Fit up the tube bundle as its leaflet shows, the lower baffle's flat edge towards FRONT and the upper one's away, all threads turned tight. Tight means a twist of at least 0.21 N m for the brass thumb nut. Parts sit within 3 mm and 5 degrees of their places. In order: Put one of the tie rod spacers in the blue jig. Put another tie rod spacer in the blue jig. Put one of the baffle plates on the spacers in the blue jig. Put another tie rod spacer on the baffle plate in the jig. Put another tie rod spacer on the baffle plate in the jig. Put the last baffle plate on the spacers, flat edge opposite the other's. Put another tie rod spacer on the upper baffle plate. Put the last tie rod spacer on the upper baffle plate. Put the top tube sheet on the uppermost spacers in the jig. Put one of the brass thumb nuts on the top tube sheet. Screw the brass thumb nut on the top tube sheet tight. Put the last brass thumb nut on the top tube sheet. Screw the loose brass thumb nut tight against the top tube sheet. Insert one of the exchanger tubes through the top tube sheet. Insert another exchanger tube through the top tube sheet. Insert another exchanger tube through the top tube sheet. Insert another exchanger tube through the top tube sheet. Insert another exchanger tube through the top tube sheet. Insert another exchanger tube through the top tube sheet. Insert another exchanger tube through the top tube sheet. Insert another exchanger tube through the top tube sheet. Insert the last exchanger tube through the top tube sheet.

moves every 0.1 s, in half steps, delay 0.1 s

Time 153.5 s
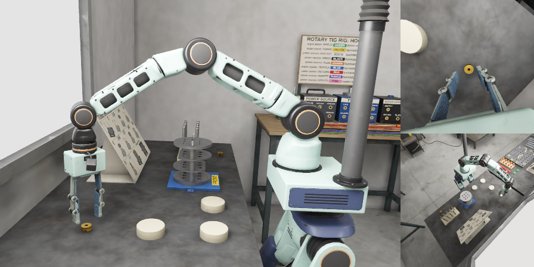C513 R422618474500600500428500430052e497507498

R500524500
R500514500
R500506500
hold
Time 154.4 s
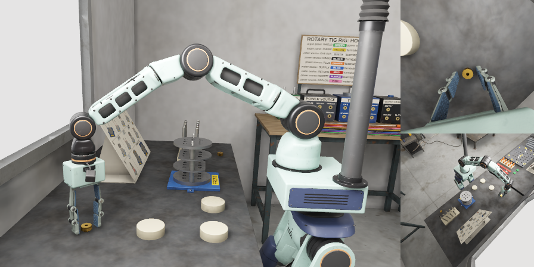C513 R422623474500600500428500430047e496509498

R500500500500500500460
R500500500500500500470
hold
R505490506500502500500
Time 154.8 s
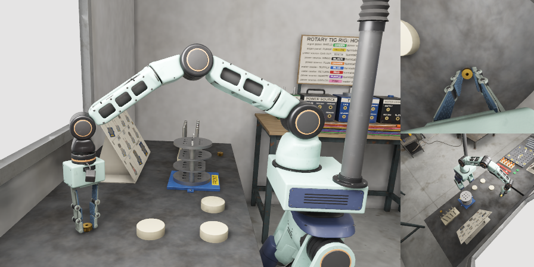C513 R422623474500600500428500430029e496509498

R510474515500504500500
R522462536500510500500
R537460562500516500500
R549458579500520500500
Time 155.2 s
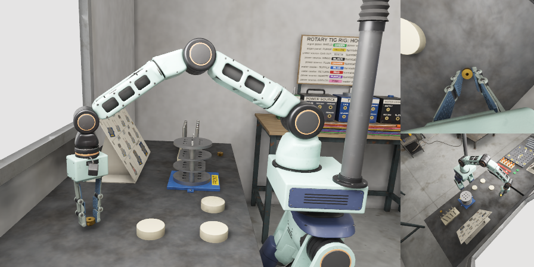C513 R426617479499600500425499434029e500500502

R554458586500522498500
R554458586502522498500
R554458588502522498500
R554456586500522498500
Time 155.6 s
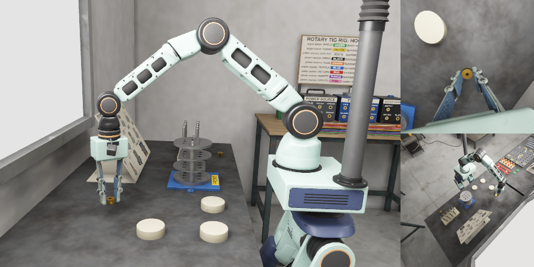C513 R437608498499600500415499447029e511486511

R554456586500522498500
R554458586500522498500
R554458585500522498500
R552458587502522498500
